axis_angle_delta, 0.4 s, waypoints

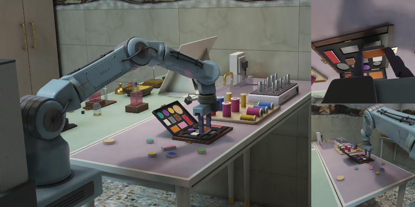R 729 -177 848, 0 0 -100, -100 0 0, 47. Camera -925 -1009 1375, 82 52 -23, 53 -85 -5

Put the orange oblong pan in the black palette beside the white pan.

position: 0.2 -0.2 -0.2; rotation: 0.00 0.00 -1.00 0.5; gripper: 4.1
